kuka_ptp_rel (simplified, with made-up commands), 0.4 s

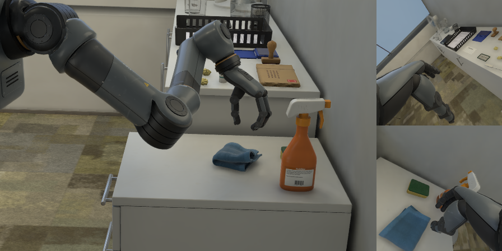R joints -10 53 15 109 20 -115 92, 364 -608 130, -7 4 -100, -22 -98 -3, 35, tips 17 21 124, 26 73 125, 6 73 124, -15 73 121. L joints 120 31 -71 54 -96 90 -131, 600 -88 500, 0 0 -100, -100 0 0, 96, tips 17 13 122, 29 -106 123, 6 -107 125, -18 -107 121. Torso joints 452. Camera -1107 -694 654, 93 15 -35, 17 -99 3

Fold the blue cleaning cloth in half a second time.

R: PTP_REL {A1 19.09, A2 11.84, A3 -20.48, A4 -25.92, A5 16.91, A6 -0.18, A7 4.09}
R: GRIP(35.3)
L: PTP_REL {A1 0.04, A2 0.03, A3 0.02, A4 0.05, A5 0.01, A6 0.03, A7 0.02}
